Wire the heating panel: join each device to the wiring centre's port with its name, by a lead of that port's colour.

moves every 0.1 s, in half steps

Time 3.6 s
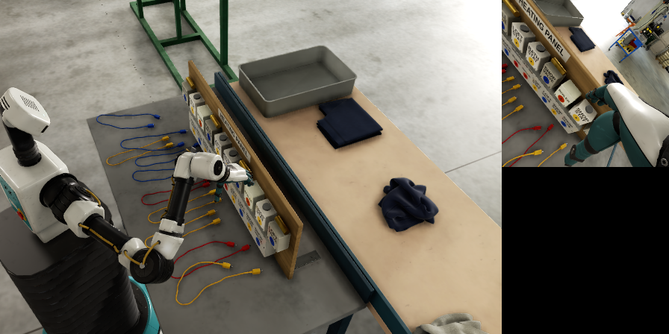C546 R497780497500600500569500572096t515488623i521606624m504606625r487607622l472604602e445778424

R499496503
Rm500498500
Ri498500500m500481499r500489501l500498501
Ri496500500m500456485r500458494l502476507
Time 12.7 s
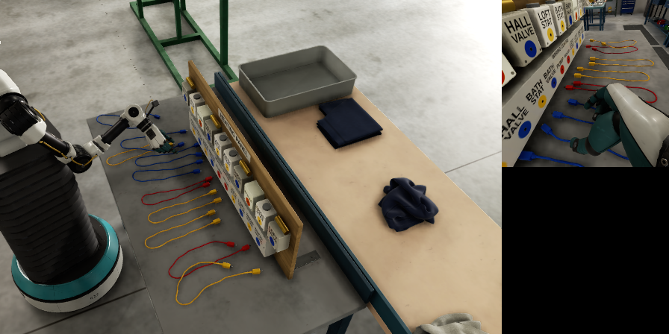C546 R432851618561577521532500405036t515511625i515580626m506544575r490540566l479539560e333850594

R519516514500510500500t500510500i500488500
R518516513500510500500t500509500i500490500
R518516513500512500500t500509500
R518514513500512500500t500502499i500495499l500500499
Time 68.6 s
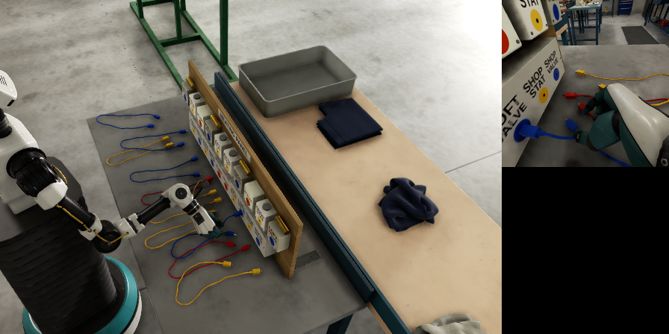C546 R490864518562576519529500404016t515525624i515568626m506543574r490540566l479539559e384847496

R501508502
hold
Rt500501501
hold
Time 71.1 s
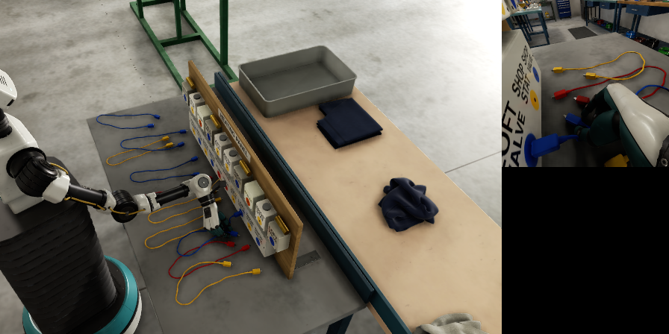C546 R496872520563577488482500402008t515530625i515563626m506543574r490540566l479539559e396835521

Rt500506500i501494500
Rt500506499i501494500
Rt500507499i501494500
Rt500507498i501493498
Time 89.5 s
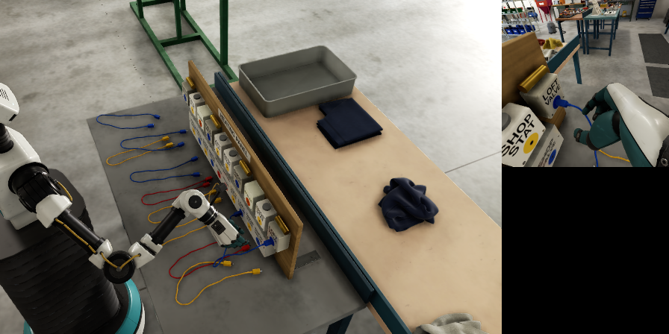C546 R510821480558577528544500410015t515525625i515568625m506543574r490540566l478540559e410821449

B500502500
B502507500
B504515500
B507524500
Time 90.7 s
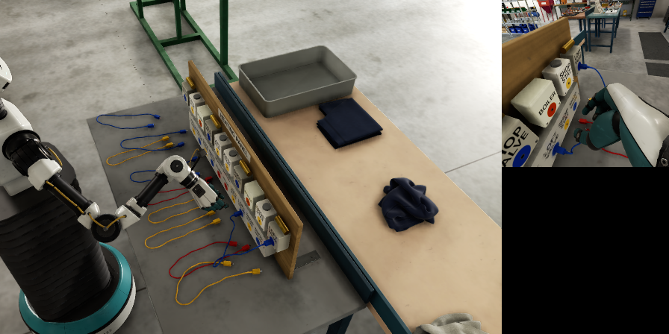C546 R489821522558577528544500410015t515525625i515568625m506543574r490540566l478540559e390820490

B520571500
B520571501
B520570501
B519568501
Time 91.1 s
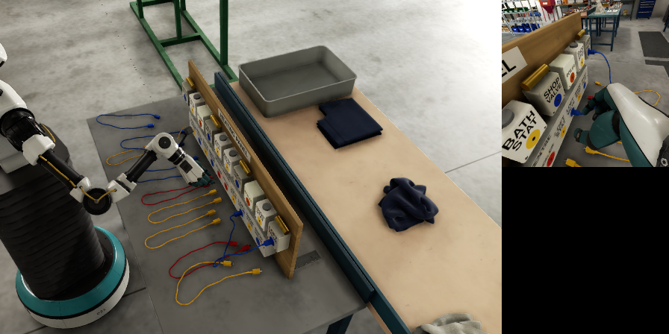C546 R475821550558577528544500410015t515525625i515568625m506543574r490540566l478540559e376820518

B518566500
B518564500
B517559500
B515554501
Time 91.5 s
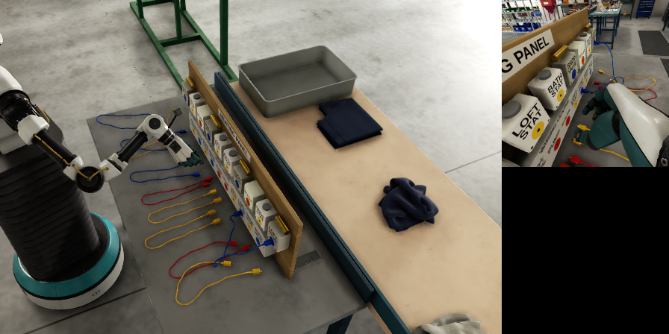C546 R463821575558577528544500410015t515525625i515568625m506543574r490540566l478540559e364820542

B513548501
B511541501
B509533500
B507526500
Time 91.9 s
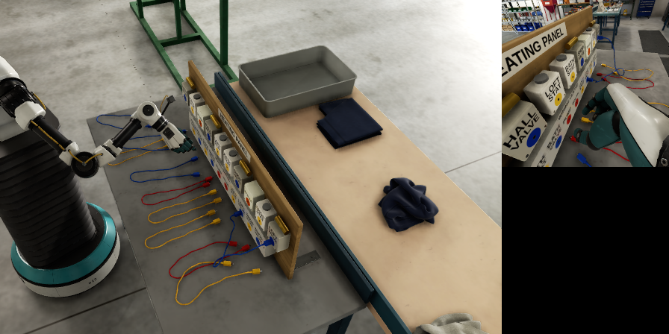C546 R455821592558577528544500410015t515525625i515568625m506543574r490540566l478540559e356820559

B505518500
B503509500
hold
hold
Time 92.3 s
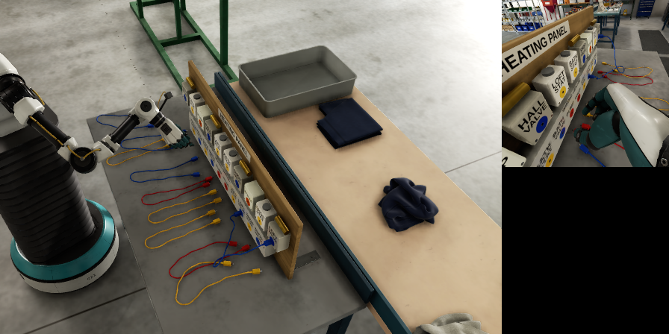C546 R453821596558577528544500410015t515525625i515568625m506543574r490540566l478540559e354820563

hold
hold
hold
hold
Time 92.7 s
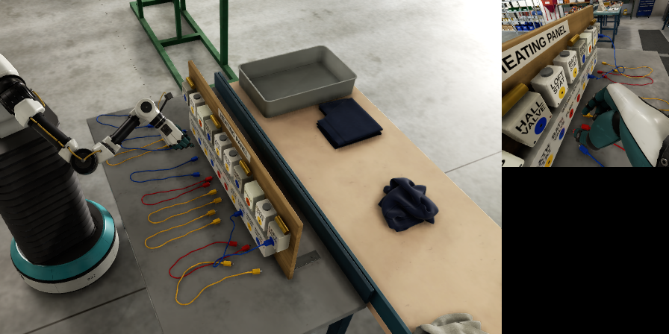C546 R453821595558577528544500410015t515525625i515568625m506543574r490540566l478540559e354820563

hold
hold
hold
hold
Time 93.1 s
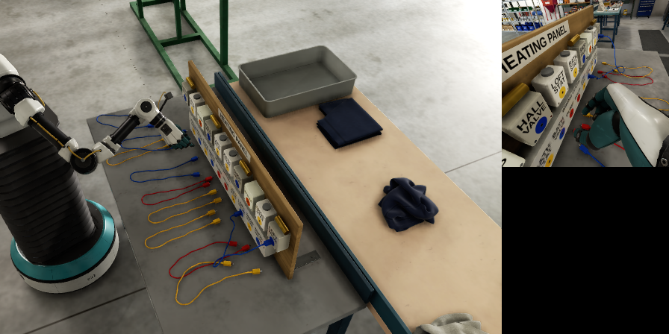C546 R453821596558577528544500410015t515525625i515568625m506543574r490540566l478540559e354820563

R496498502
R495514503500502500500
R495536503500506500500
R492560502500510500500
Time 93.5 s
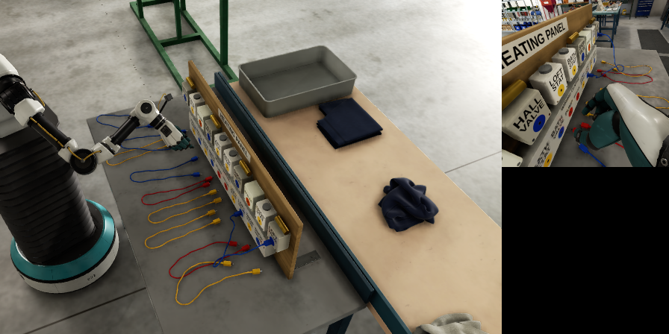C546 R453824596558577528543500410015t515525625i515568625m506543574r490540566l478540559e353822564

R492578502500512500500
R490596503500516500500
R489608504500518500500
R489612506500520500500
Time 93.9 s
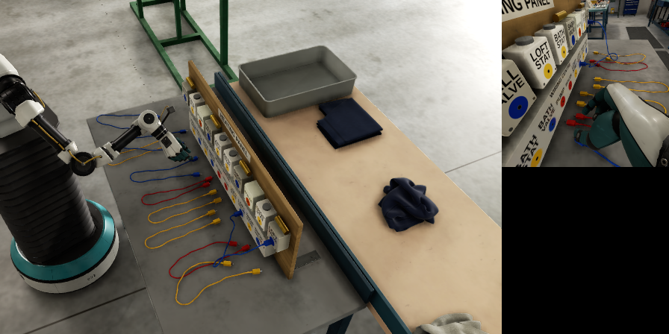C546 R451843596560577522533500406015t515525625i515568625m506543574r490540566l478540559e347833572

R491606505499522498500
R497586506499524498500
R499564507500524500500
R501536506500518500500
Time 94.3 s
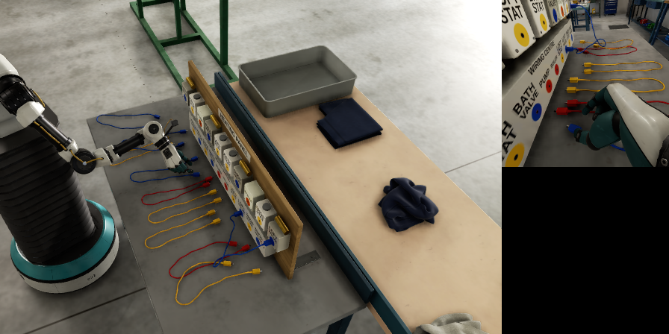C546 R451862596563577512518500402015t515525625i515568625m506543574r490540566l478540559e343840584

R500520504500514500500
R501506502
R498500501
hold
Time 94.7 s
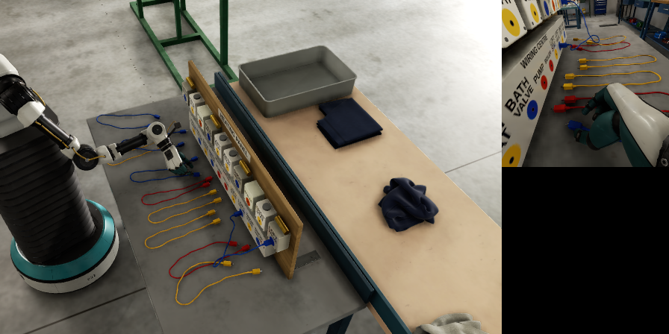C546 R451865597564577508512500401015t515525625i515568625m506543574r490540566l478540559e344840588

hold
R503504501
R510516501
R514526504502502499500
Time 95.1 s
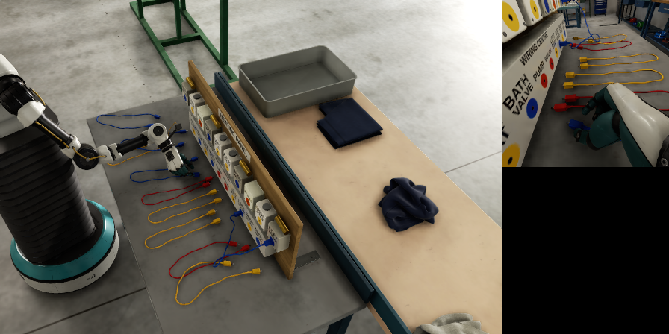C546 R453867597564577508512500401015t515525625i515568625m506543574r490540566l478540559e344840589

R513528502
R508522502
R503512501
R500502500
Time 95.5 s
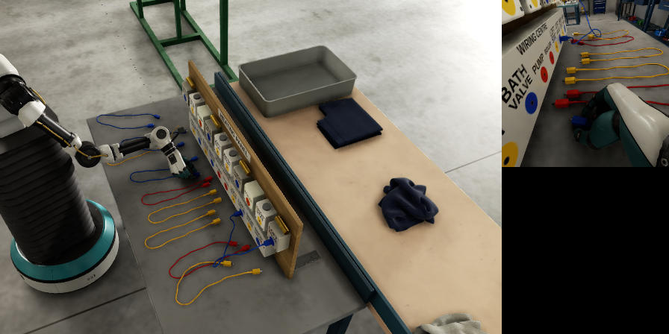C546 R455872597564577508511501401015t515525625i515568625m506543574r490540566l478540559e345840592

hold
hold
Rt500506500i500495500
hold
Rt500506500i500495500
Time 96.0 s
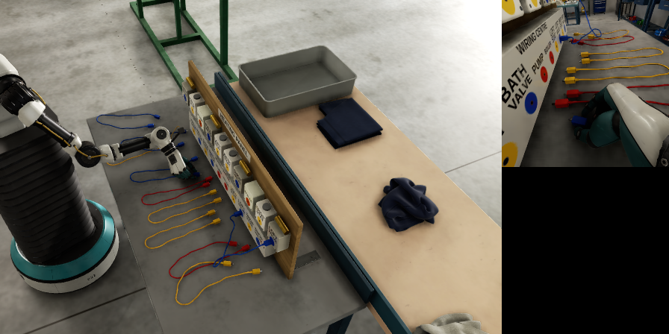C546 R455872597564577508512501401010t515529625i515565626m506543574r490540566l478540559e345840592

Rt500506500i500495500
Rt499506500i500495500
Rt500506500i501494500
Rt500505498i501495498
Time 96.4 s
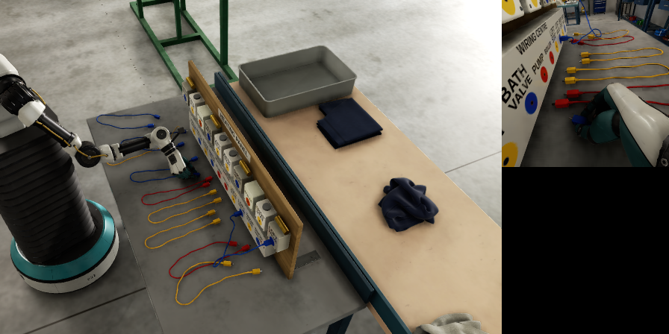C546 R455872597564576508512501401003t515534625i515561626m506543574r490540566l478540559e345840592

Rt501514495i502487495m500500498r500501498l501500499
Rt501517493i502484493m500500497r500500497l501500497
Rt501511496i502490497m500500497r500500497
Rm500500497r500500497l501500498
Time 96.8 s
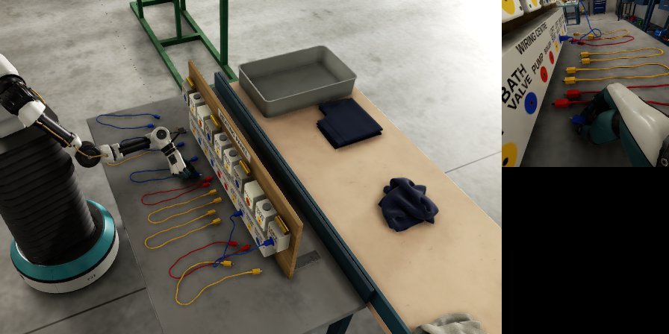C546 R455872597564577508511501401002t515535624i516560625m506544572r490540563l479540557e345840592

Rm500500497r500500497l501501498
Rt501510497i501490497m500500497l501501498
Rm500500497r500500497l500500498
Rm500500497l500500498
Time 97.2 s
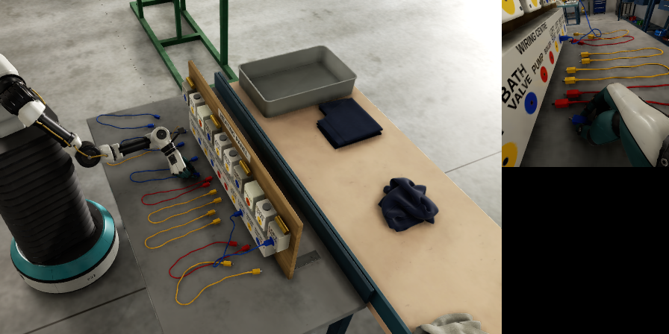C546 R455872597564577508511501401002t515535624i516560626m506544568r490540560l479540554e345840592

hold
R496488500m500500497r500501498l500501498
R490472499
R489456492497494499500
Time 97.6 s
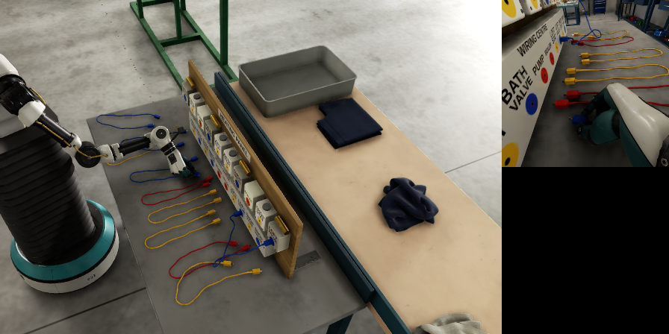C546 R454870597564577508512501401002t515535624i516560625m507544564r490541558l478541552e345840592

R493448488497484499500m500501498r500501499l500501499
R501448486500474500500
R509450488500468500500
R520460496500468500500r499501499
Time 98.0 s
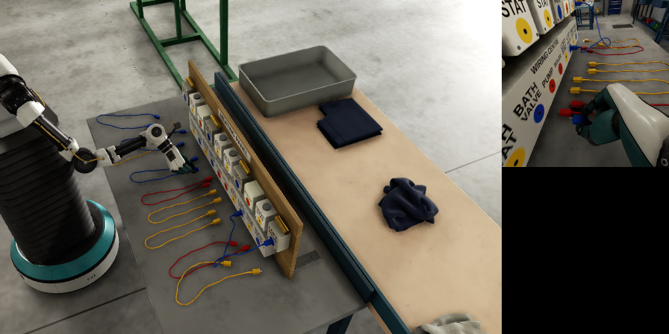C546 R455861595562577517526500404003t515535624i516560625m507545563r490542557l478542551e345838581

R536474508500476500500
R541486516500486500500
R536494519
R521498513r500501499
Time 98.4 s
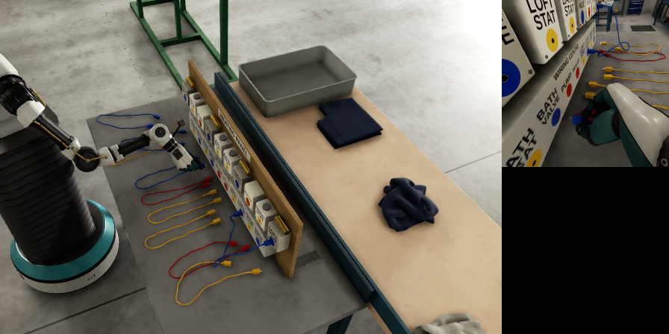C546 R462858597559577524538500407003t515535624i516560625m507545563r489542556l478542551e349835582

hold
hold
hold
R497496499
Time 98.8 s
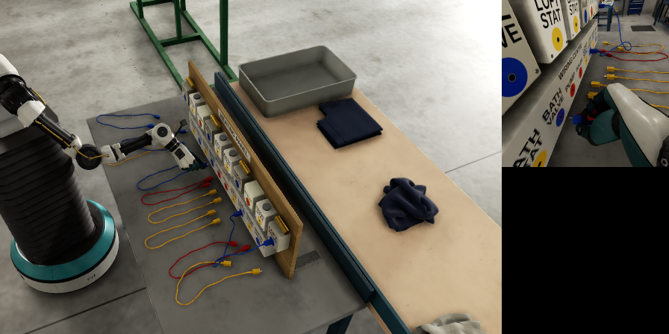C546 R463858598560577524537500407003t515535624i516560625m507545563r490543556l478542551e349835584

R498496501
R504496507501500502500
R510494510499498503500
R512494509
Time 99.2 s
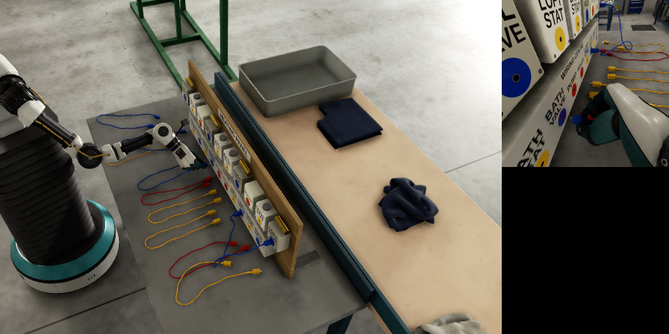C546 R465858599559577524538500407003t515535624i516560625m507545563r490543556l478542551e350834586

R511494508
R507496505500502500500
R507494505500504500500
R506496506500508500500
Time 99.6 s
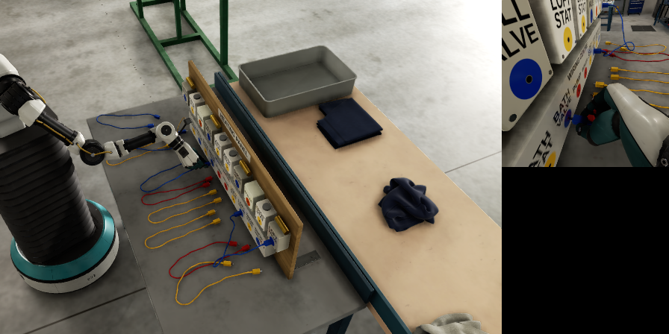C546 R467858600559578523537500407003t515535624i516560625m507545563r490543556l478542551e352833590

R505496509500512500500
R501496506500510500500
R500496504t503512497i502487496
Rt504514496i503485495
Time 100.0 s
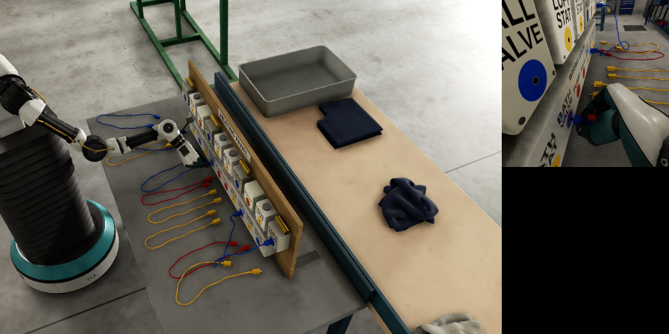C546 R468858601560578520531500405003t515535624i516560625m507545563r490543556l478542551e354832594

Rt504516494i503482493
Rt503518493i503480492
Rt504520492i504479491
R502496504500502500500t505530486i506470485
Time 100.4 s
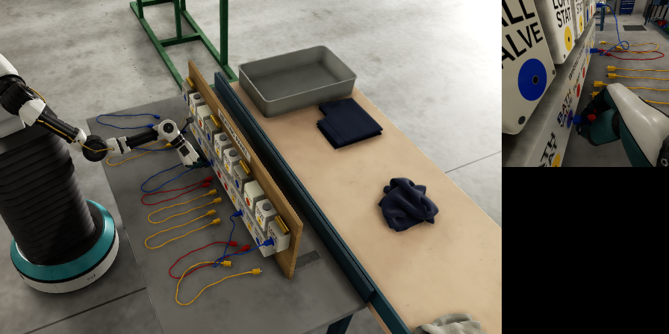C546 R468858601560578520531500405002t515535624i517560625m507545563r490543556l478542551e354832594

R507496508500508500500t506532485i506467483
R510496515502512499500t506532485i504466482
R513498516501514497500t508532484i506467482
R516498516499510498500
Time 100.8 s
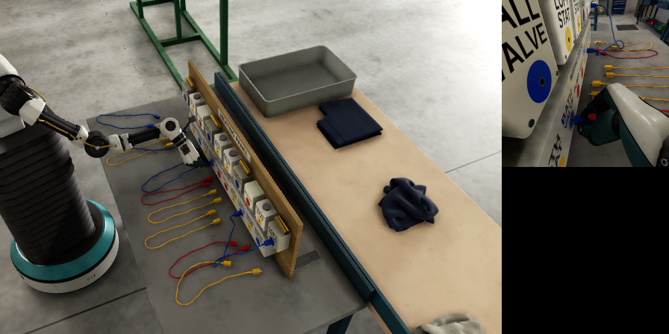C546 R469858602561578515524500403001t513536624i516560625m507545562r490543556l478542551e356830599

R518498515500506500500
R515500515i507467483
R512500514
Rt512530486
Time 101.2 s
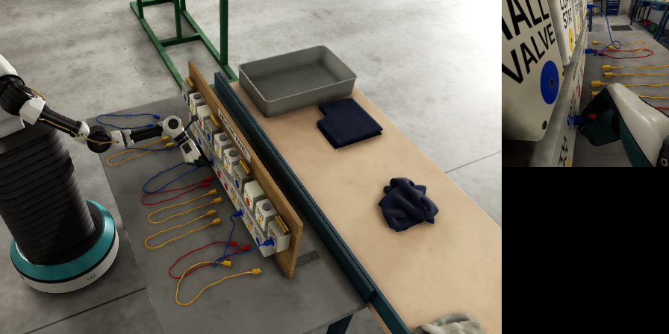C546 R470858602561578513521499402000t511538623i515561625m507545562r490543556l478542551e358828603

Rt508531485
hold
hold
hold
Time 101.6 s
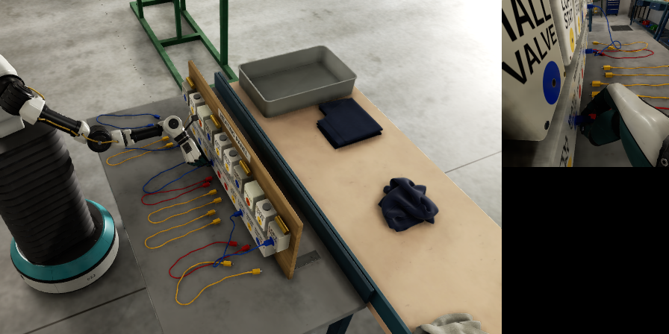C546 R470858602561578513521500402000t509539622i515561626m507545562r490543556l478542551e358827603

R504500507t508523490i505473488
R501498502t503508497i502490497
R501498497501496497500t500499500i500501500
R502498495501494497500t500497500i499503500
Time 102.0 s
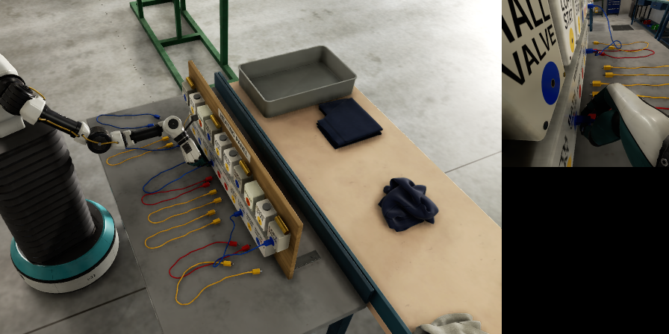C546 R470858602561578514522500402001t509538622i516563626m507545562r490543556l478542551e357828602

R499498494500492500500t500495500i499504500
R496496493500490500500t504489501i500507499m500499505r500498504l501498503
R490490490500488500500t506489502i500504500m500499504r500499504l500499503
R480488488500488500500t505493502i500501500m500499509r500498507l501498505
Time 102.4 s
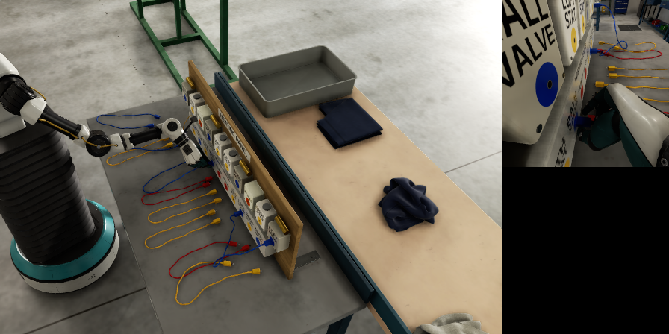C546 R471858601560578518528500404014t512527624i515569625m507544566r490541559l478541553e356830598

R469486485500488500500t503498501l500499503
R458484482501490497500m500500503r500500504
R442478477501488497500m500500502r500500502l500500502
R428474485501486497500m500500502r500500502
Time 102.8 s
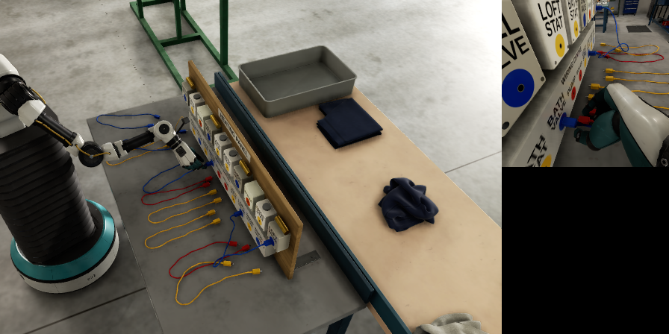C546 R463855598560577522535500406015t515525625i515568626m507543572r490541564l478540557e350834584

R424476519501486497500r500500502
R428488560502490499500l501500502
R439510588500494500500r500500501
R449528594500494500500
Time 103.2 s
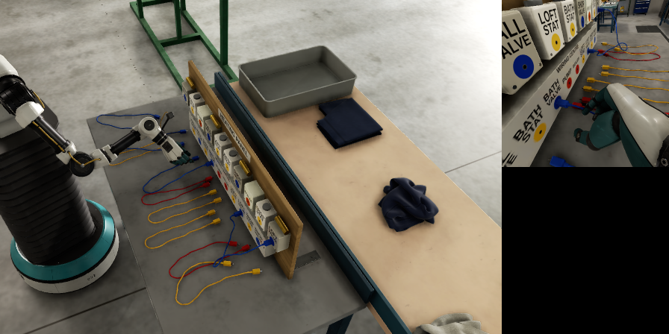C546 R449854606559576527542500409015t515525625i515568626m507543573r490541566l479540559e342840579

R468542579500494500500
R487546555500494500500
R503540530500496500500m499501501
R508530514500496500500
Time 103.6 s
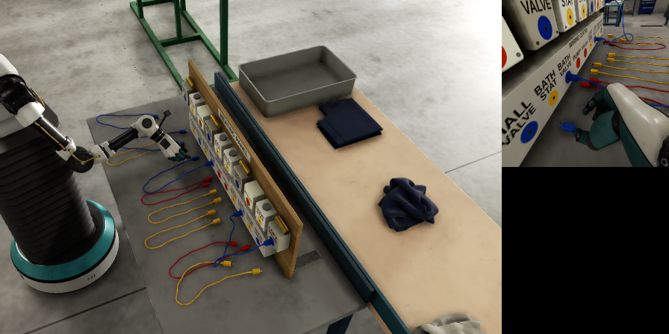C546 R446863618558577529545499411015t515525625i515568626m506543574r490540566l479540559e337845590

R505514504
hold
hold
hold
R507502505
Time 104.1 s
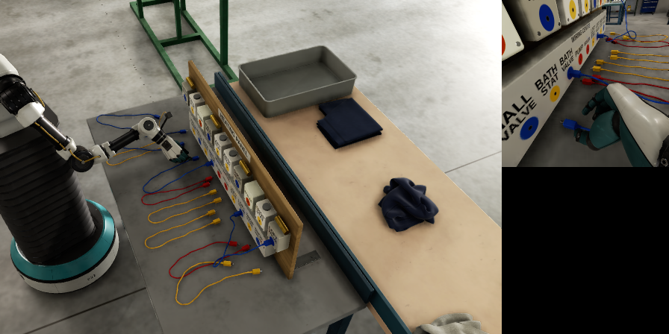C546 R446865619557577529546500411016t515525625i515568626m506544574r490540566l479540559e337845591

R519512510
R527522515
R524528514502500499500
R515524510
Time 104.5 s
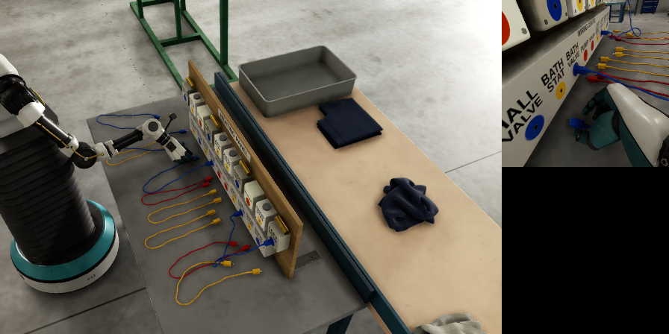C546 R451869621557577530546500411016t515525625i515568626m506544574r490540566l479540559e339844596

R507516505
hold
hold
hold
Rt500506500i500494500
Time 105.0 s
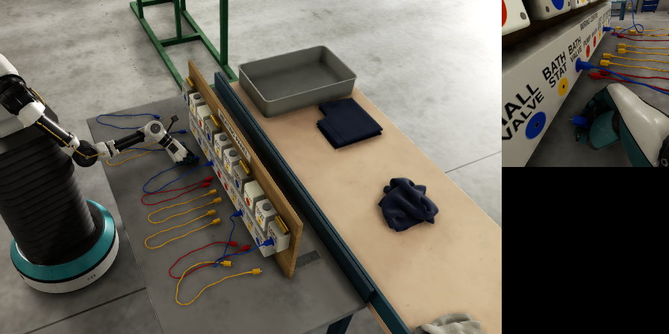C546 R452872622557576530546500411016t515525625i515568626m506544574r490540566l479540559e340844597

hold
Rt500505500i500494500
Rt500505500i500494500
Rt500505500i501494500
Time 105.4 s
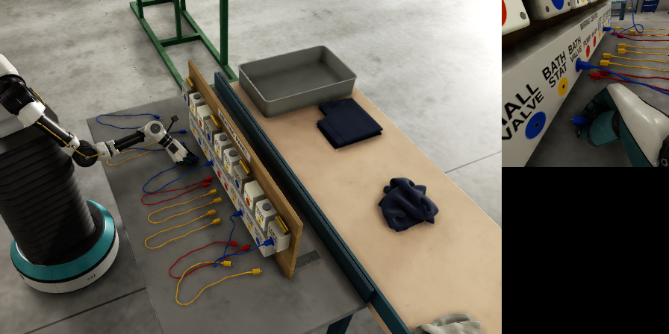C546 R452872622557576530546500411006t515532625i515561626m506544574r490540566l479540559e340844597

Rt500505500i501493500
Rt501508497i502491497m500500499r500500499
Rt502516494i503483493m500500497r500500497l500500498
Rt503523490i504477489
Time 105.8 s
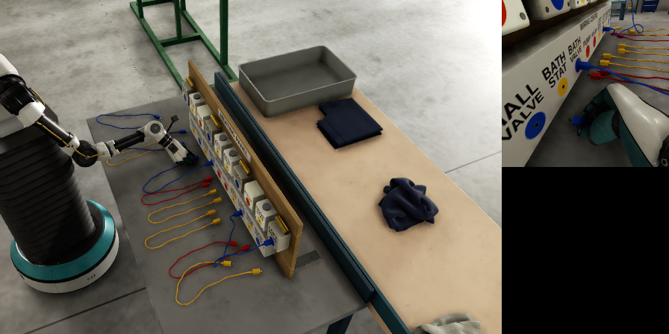C546 R452872622557576530546500411003t515533624i516558626m506544573r490540565l479540559e340844597

Ri503479490m500500497r500500497l501500497
Rt502524491i503478490m501500497r500500497
Rt503523492m501500497l501501498
Rt506522492i497477490m500500497r500500497l500500498
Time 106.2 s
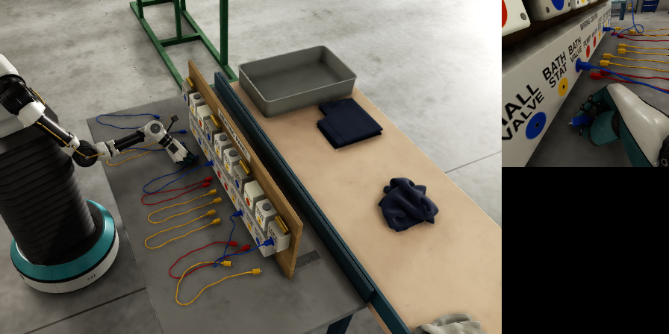C546 R452871622557576530546500411000t512536623i523557626m507544569r490540562l479540556e340844597

hold
Rt509521492m500500497r500501497l500500498
Ri504477490m500500497l500501498
hold
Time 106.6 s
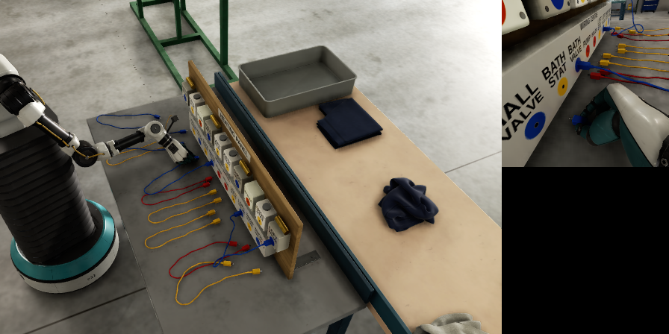C546 R452872622557576530546500411002t518534624i516559626m506544566r490541558l479540553e340844597

Rt502522492m500500497r500501498l500501498
R489490497
R477478492500502500500
R465462494t500523491m500501499r499501499
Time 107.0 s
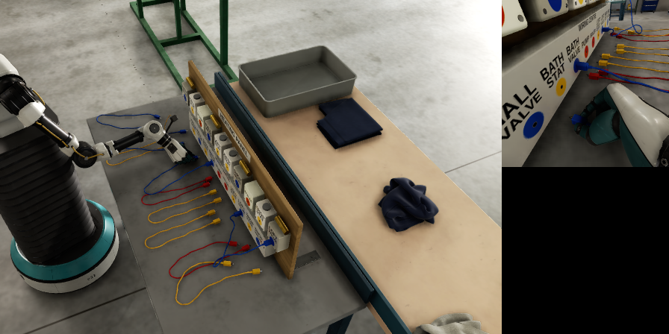C546 R451871621557576530546500411002t518534624i516558626m506544563r490542557l478541551e339845596

R456444511498502501500
R450432537498502501500
R451426561500504500500
R453424576500504500500
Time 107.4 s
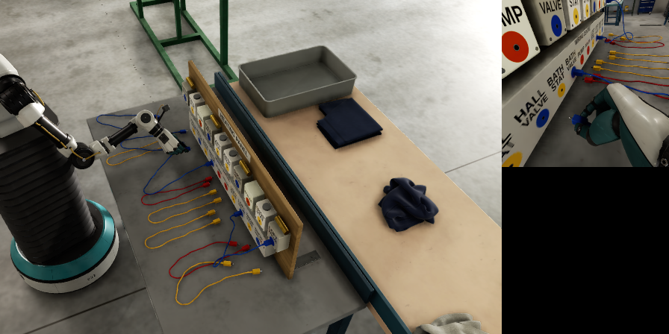C546 R442859627558577528544500410003t518534624i516558626m506545563r489542556l478541551e336847598

R456424581500504500500
R454424582500504500500
R456424581500506500500t500522492i505477490
R456426581
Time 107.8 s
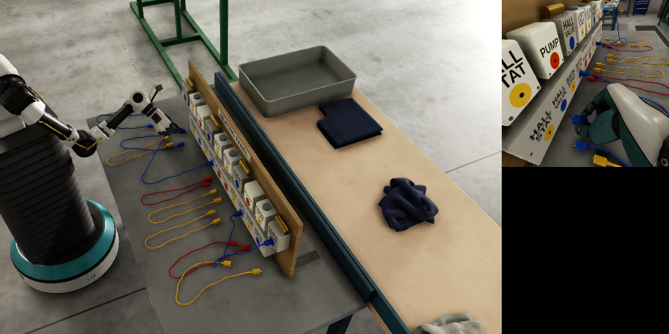C546 R433845643559577526541500409003t517534624i516558626m506545563r489542556l478541551e334846617

R456426581500504500500
R456426581500504500500
R460426584500504500500
R476440577500504500500
